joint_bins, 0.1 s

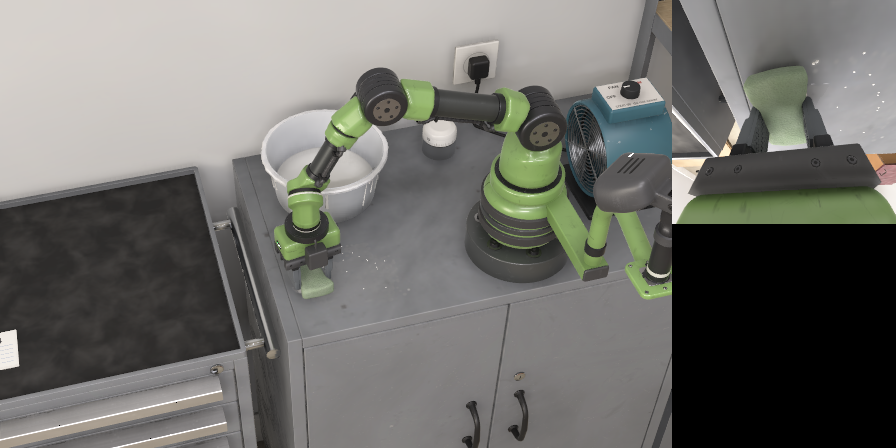R joints 3 65 87 -9 33 71, 360 -17 19, -1 0 -100, -99 -14 1, 41. Camera 618 1176 1347, -18 -69 -71, -97 26 -1

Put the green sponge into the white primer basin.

128 115 133 125 137 125 108
